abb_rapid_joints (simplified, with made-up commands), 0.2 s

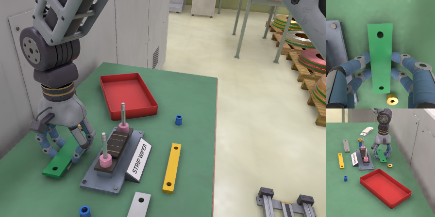R joints 22 42 97 1 40 -22, 853 -218 17, 1 0 -100, 100 0 1, 33, tips 19 -24 146, 18 25 146, -18 25 146, -18 -24 146. Torso joints 340. Base. Camera 578 185 433, 12 -83 -54, -98 -19 6
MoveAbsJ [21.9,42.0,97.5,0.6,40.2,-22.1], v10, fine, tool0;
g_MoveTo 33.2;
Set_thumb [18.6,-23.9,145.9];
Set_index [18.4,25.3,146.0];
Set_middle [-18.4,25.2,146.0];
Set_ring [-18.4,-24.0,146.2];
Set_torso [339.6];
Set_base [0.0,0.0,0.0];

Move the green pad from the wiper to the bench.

MoveAbsJ [21.9,41.9,97.5,0.5,40.1,-22.1], v10, fine, tool0;
g_MoveTo 36.5;
Set_thumb [18.5,-26.4,145.6];
Set_index [18.4,27.4,146.2];
Set_middle [-18.4,27.3,146.2];
Set_ring [-18.4,-25.6,145.9];
